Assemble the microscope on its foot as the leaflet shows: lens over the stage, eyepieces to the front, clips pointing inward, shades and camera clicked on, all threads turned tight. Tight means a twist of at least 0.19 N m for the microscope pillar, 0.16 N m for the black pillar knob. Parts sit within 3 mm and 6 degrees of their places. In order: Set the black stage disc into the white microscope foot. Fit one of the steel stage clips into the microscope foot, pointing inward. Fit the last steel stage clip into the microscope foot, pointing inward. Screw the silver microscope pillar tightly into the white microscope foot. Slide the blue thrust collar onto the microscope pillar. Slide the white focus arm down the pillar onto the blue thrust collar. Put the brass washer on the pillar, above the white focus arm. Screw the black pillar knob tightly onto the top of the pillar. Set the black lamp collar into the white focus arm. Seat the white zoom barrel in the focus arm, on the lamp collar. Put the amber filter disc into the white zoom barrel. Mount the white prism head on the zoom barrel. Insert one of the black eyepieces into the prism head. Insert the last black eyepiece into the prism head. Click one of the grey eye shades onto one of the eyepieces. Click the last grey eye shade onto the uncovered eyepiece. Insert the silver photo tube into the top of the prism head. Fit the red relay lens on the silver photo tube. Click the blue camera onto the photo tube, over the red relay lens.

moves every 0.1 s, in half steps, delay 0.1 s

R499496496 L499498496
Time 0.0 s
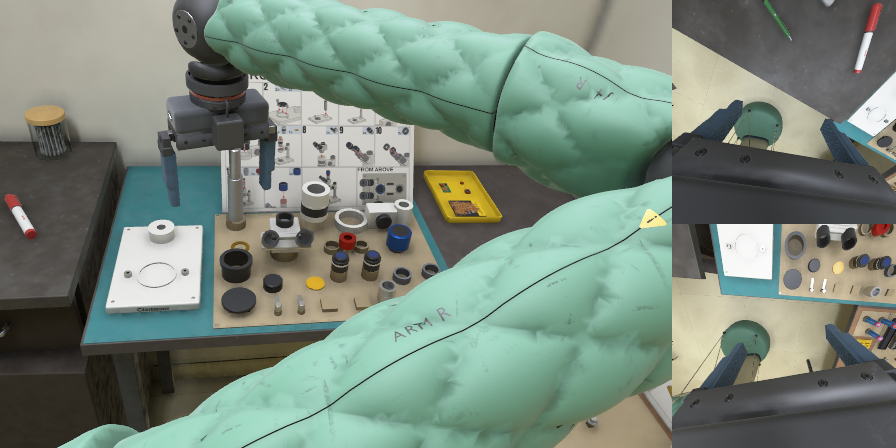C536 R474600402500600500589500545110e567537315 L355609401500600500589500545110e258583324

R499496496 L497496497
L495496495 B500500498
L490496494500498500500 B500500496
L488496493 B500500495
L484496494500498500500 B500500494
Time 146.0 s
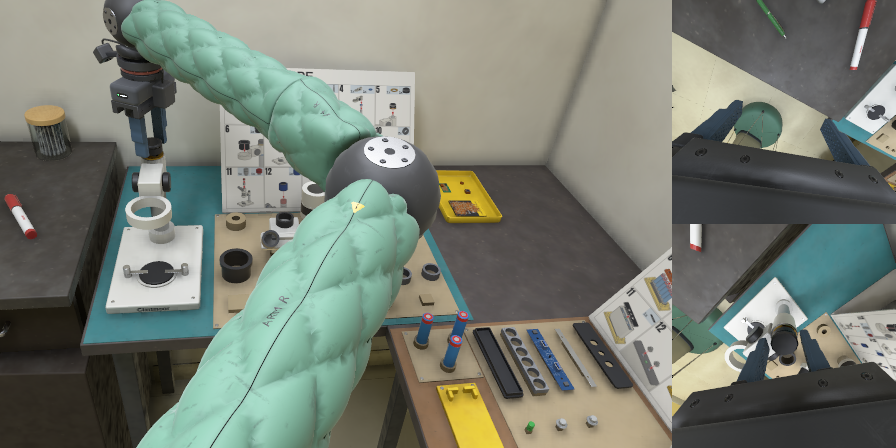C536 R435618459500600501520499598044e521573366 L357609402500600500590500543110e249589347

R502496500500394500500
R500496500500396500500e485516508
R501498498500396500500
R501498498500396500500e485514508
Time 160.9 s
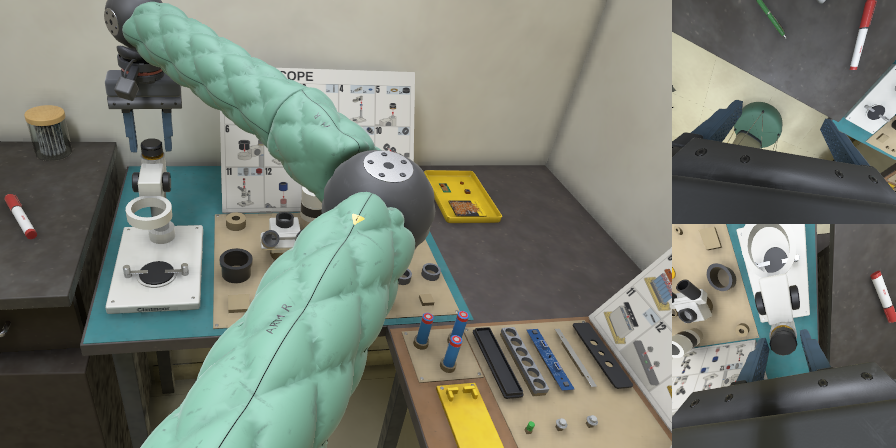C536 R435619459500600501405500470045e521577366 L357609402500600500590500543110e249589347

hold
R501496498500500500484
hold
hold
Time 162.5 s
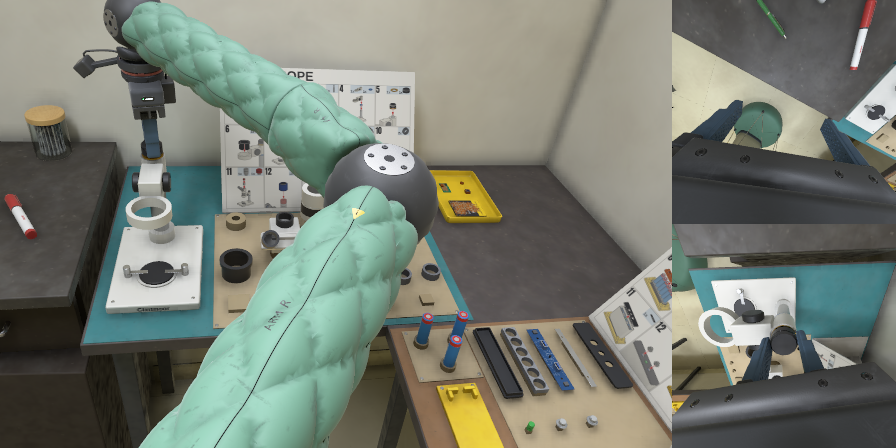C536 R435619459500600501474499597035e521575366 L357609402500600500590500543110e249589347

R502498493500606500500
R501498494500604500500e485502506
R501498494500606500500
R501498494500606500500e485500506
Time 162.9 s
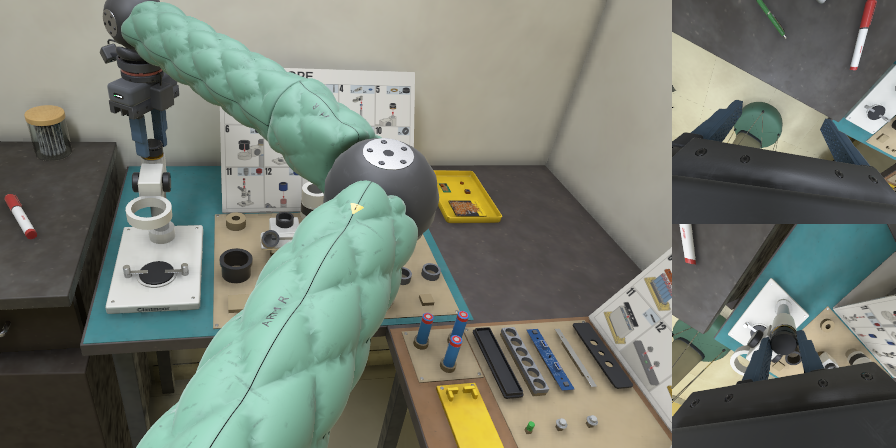C536 R435619459501600500559499581035e521573366 L357609402500600500590500543110e249589347

R501498494500606500500
R501498494500604500500e485502506
R501498494500604500500
R501498494500604500500e483504508
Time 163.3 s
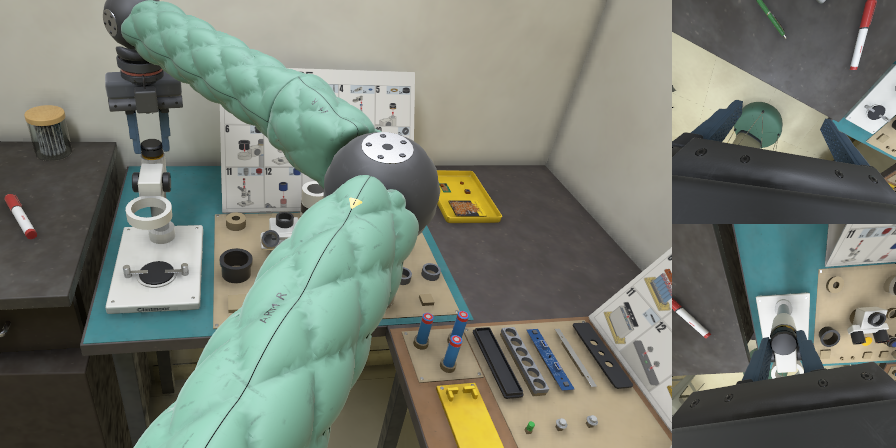C536 R435619459501600500599499513035e521571365 L357609402500600500590500543110e249589347

R499498494500606500500
R499498494500604500500e480496509
R499498494500602500500
R499498496500602500500
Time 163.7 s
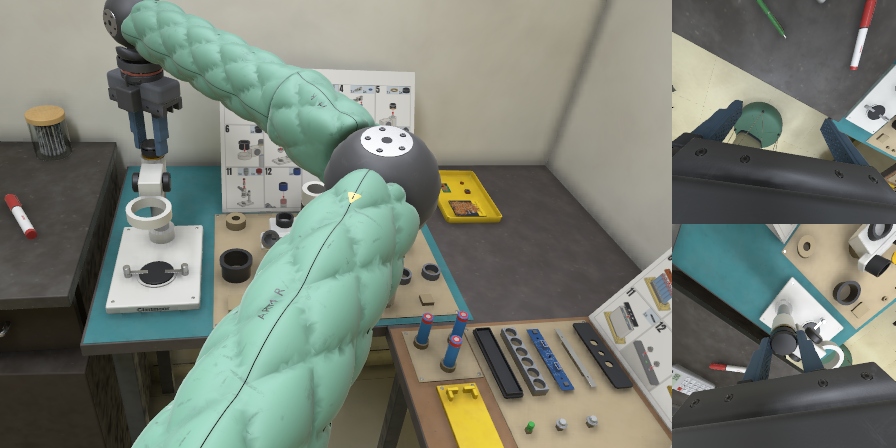C536 R435619459500600500578500438035e521569365 L357609402500600500590500543110e249589347

R499498496500592500500e482504509
R499498496500580500500
R499498496500574502500e483502508
R499498496500574502500
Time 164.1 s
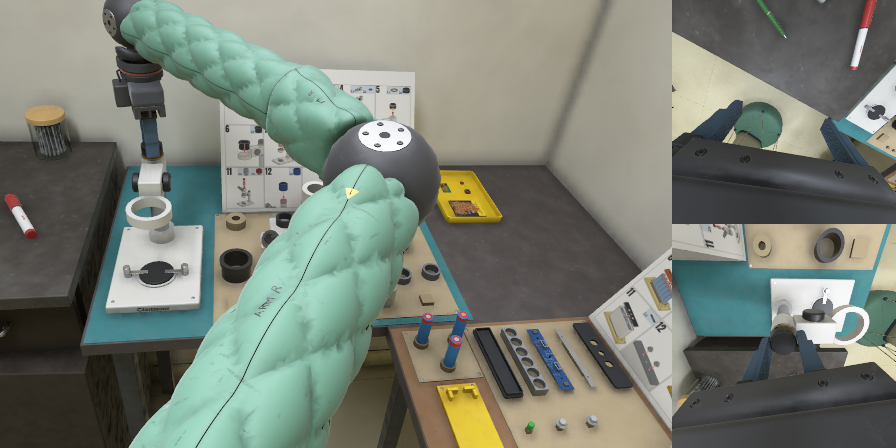C536 R434619459500600500526500404035e520567365 L357609402500600500590500543110e249589347

R503498497500574500500
R503498497498570500500e482500509
R505498497498548500500
hold
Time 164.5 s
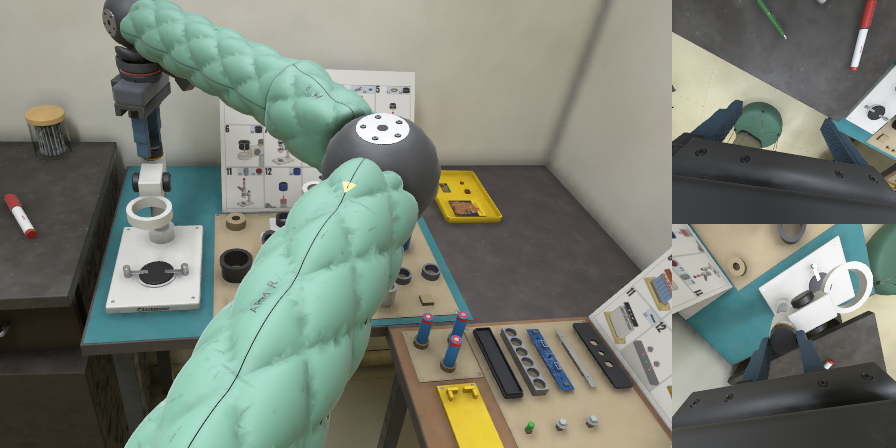C536 R434619459499600500482500402035e520566365 L357609402500600500590500543110e249589347

hold
R505498495500504500510
hold
hold
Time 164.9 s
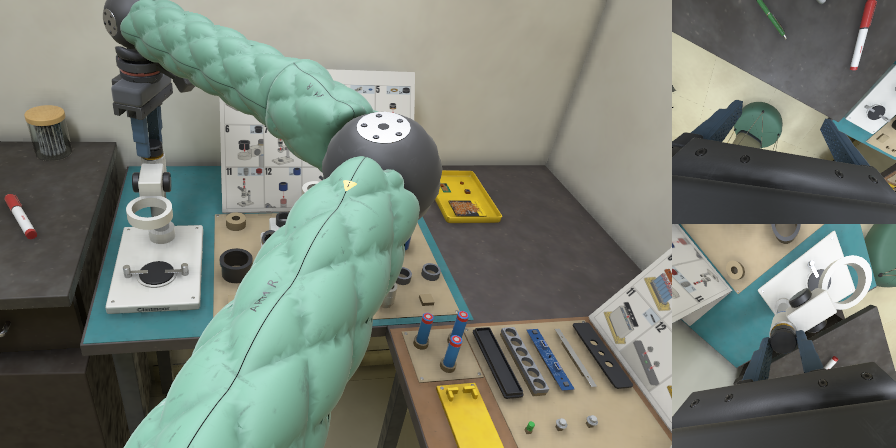C536 R434619459499600500480500402045e521566365 L357609402500600500590500543110e249589347

R501496498
hold
hold
hold
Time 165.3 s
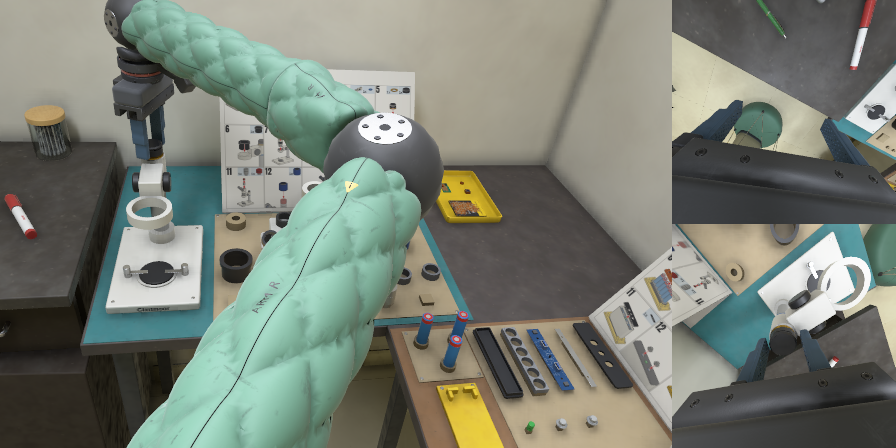C536 R434619459499600500479500402045e520566365 L357609402500600500590500543110e249589347

hold
hold
R503484497500498500500
R505472495
R512468491500490500500
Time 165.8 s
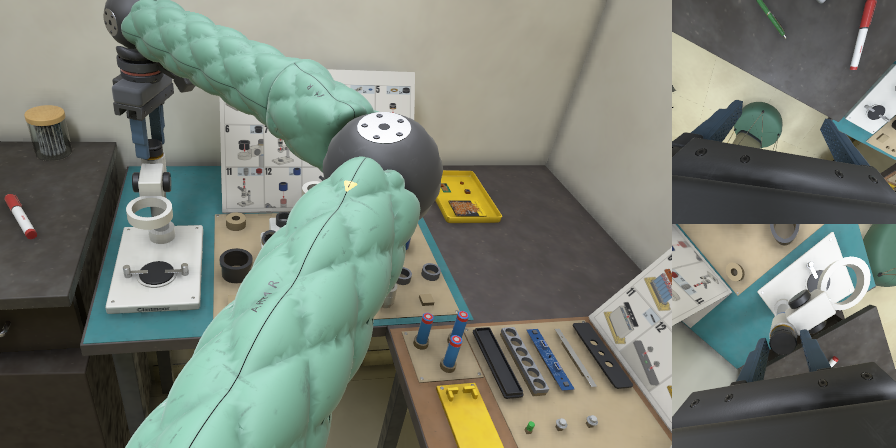C536 R434617459499600500480500402045e520565364 L357609402500600500590500543110e249589347

R522470488500482500500
R524478488500482500500
R522488488500484500527
R527492485500478500500
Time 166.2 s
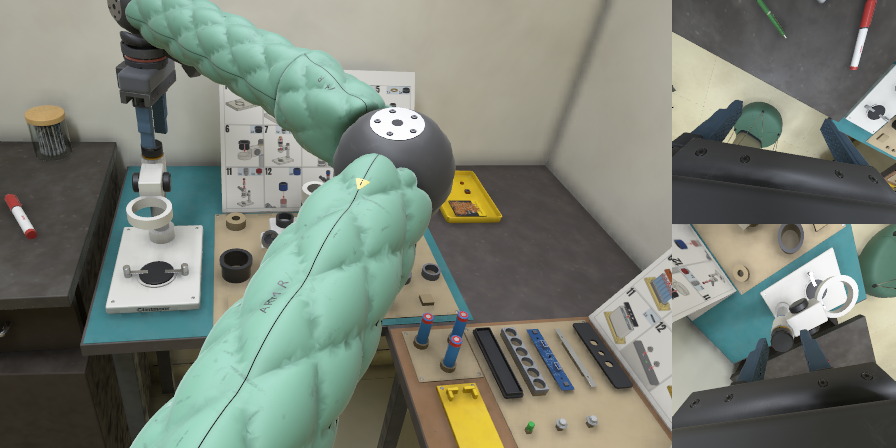C536 R438612457500600500491500400045e524564362 L357609401500600500590500543110e249589347

R536492481500470500500
R542494479500466500500
R542500477500466500500e526510488
R544506477500464500500e528514487
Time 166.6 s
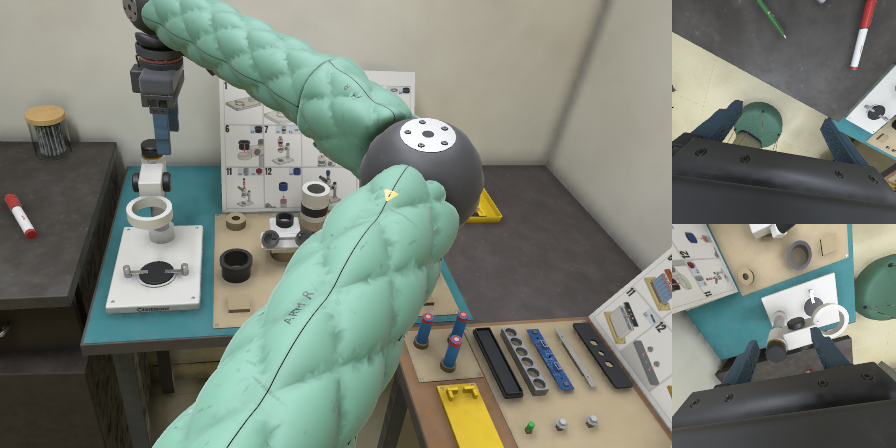C536 R446612454500600500514500401072e532564358 L357609402500600500590500543110e249589347

R542512477500464500500e528518487
R542522479500466500500
R542532479500466500500
R542548477500466500500
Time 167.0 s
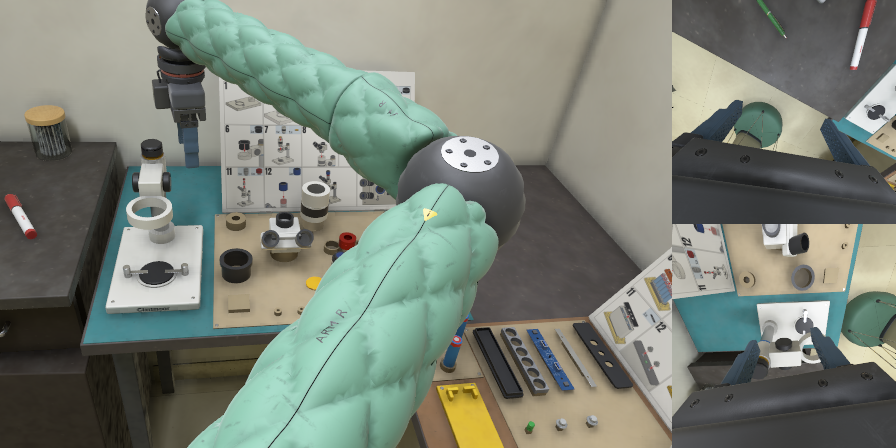C536 R455616449500600500540500408072e541568354 L357609402500600500590500543110e249589347

R542562477500466500500
R540576480500466500500e528544487
R542586479500464500500e526544488
R542588479500464500500
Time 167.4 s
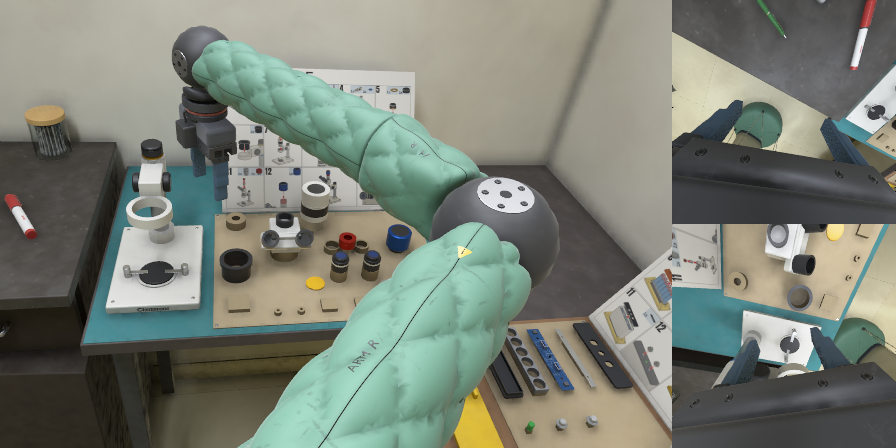C536 R464631445500600500563500422072e550576349 L357609402500600500590500543110e249589347

R540590478500466500500
R533580482500474500500
R525574486500478500500e506540499
R515554492500488500500
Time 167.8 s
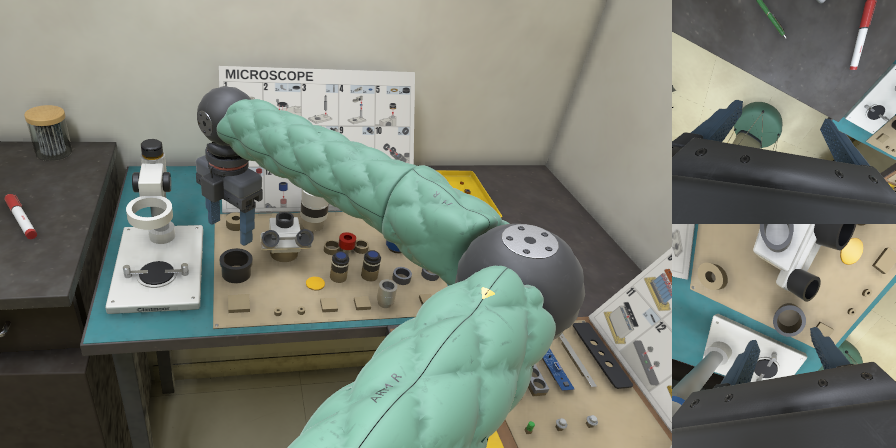C536 R471651441500600500579500439072e555585345 L357609402500600500590500543110e249589347

R505532497
R501512498
hold
R500496498
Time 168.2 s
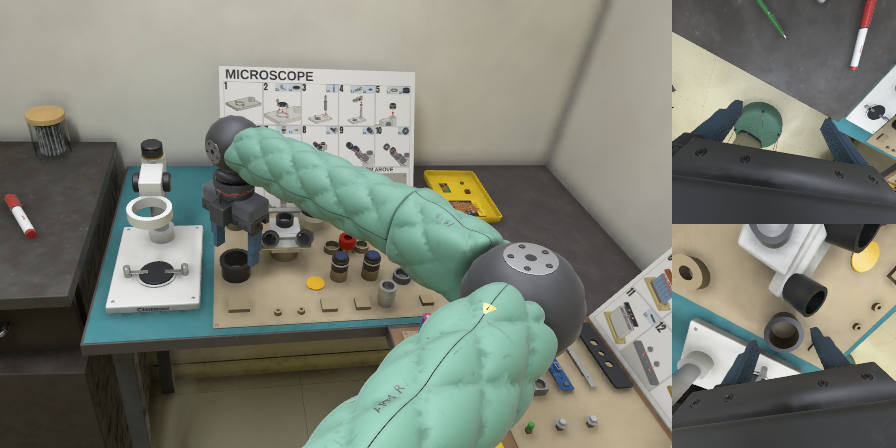C536 R473657440500600500582500442072e556587345 L357609402500600500590500543110e249589347

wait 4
R500498498
hold
hold
hold
R500504498
R500514498
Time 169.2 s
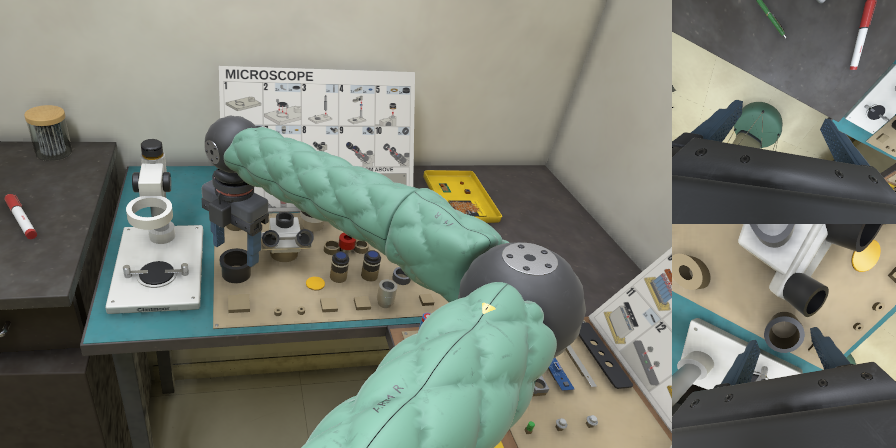C536 R473658441500600500581500442072e556588345 L357609402500600500590500543110e249589347

R502518500
R502516500
R501510498
hold
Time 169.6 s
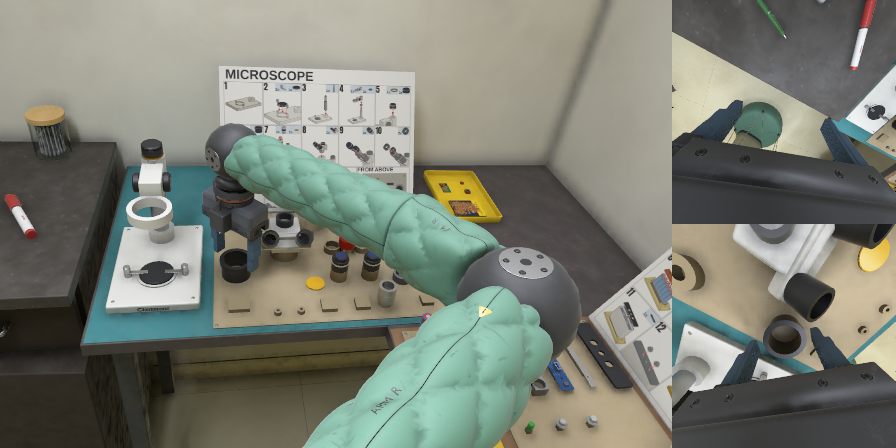C536 R473661441500600500581500442072e555589345 L357609402500600500590500543110e249589347

hold
R500496498500500500460
R500496498500500500460
R500498498500500500460
R501498498500500500460
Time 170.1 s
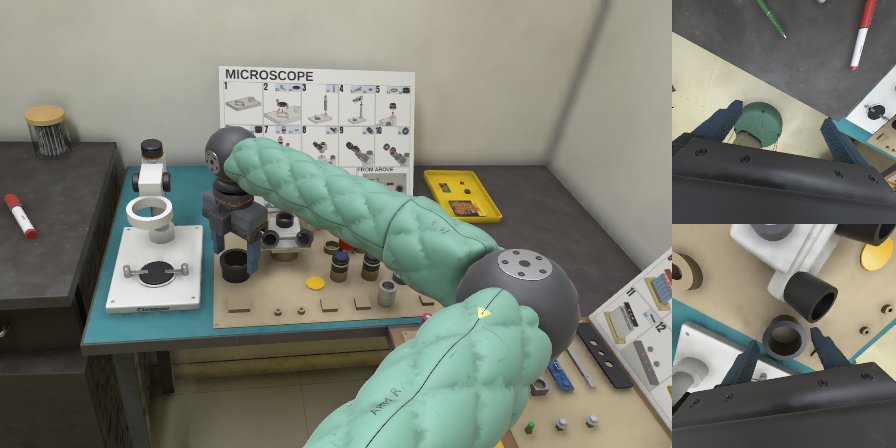C536 R472662441500600500581500442058e555590345 L357609402500600500590500543110e249589347

R501498498500500500490
R501498498500500500490
R501498498500500500490
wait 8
R501486498
R500470498500498500500
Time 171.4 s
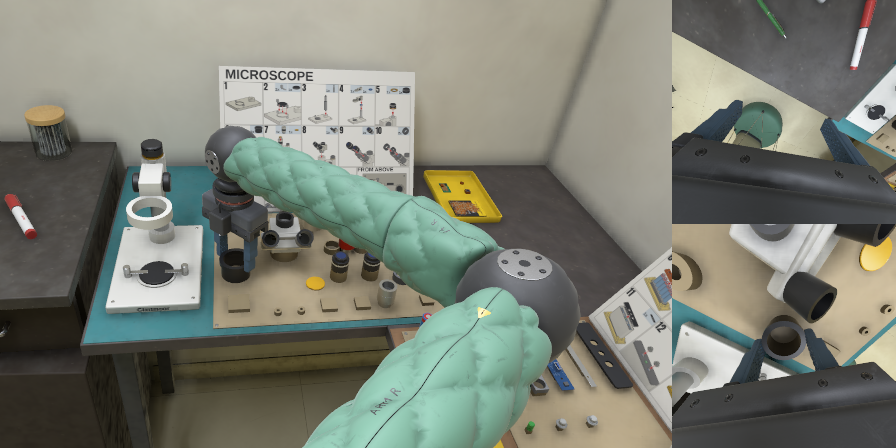C536 R473661441500600500581500442056e555589345 L357609402500600500590500543110e249590347

R491442496502492500500e488478509
R482420492502488500500e486464510
R475402490500482500500
R469398489500478500500
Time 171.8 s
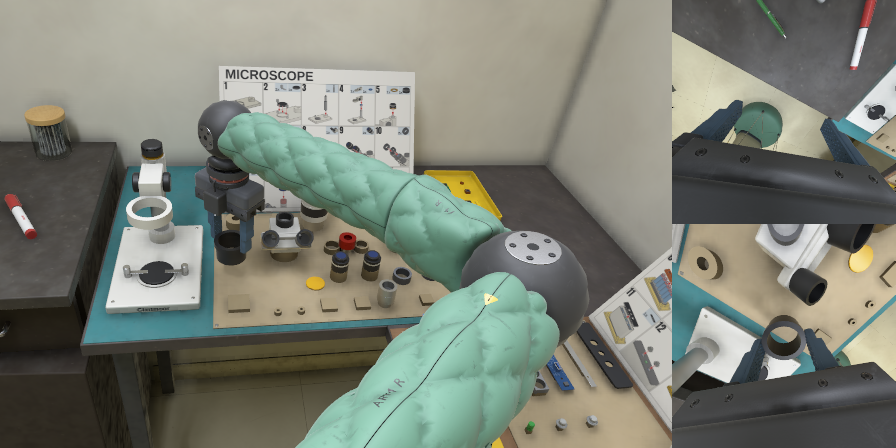C536 R470648440500600501585500448056e555584345 L357609402500600500590500543110e249590347

R466398488500478500500
R467396490500478500500e473460517
R469398489500478500500e471458517
R466398488500476500500e469462518
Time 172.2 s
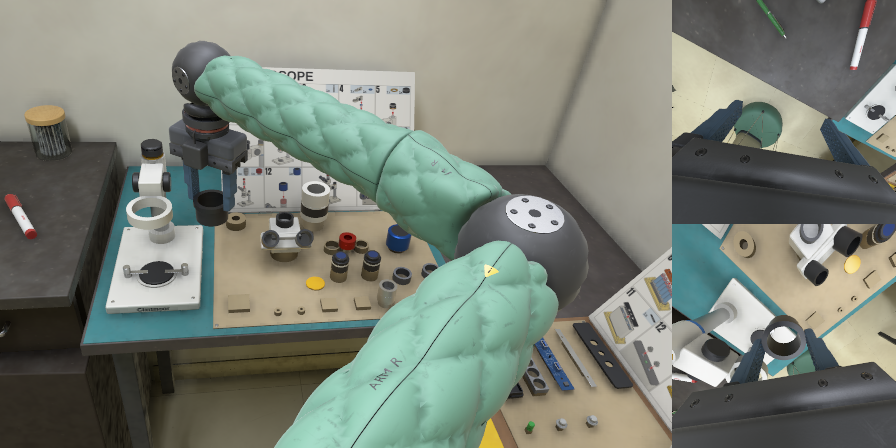C536 R462626438500600501593500463056e552575347 L357609402500600500590500543110e249590347

R461414485500472500500e467468518
R455434484500468500500
R451458485500466500500
R453476485500466500500
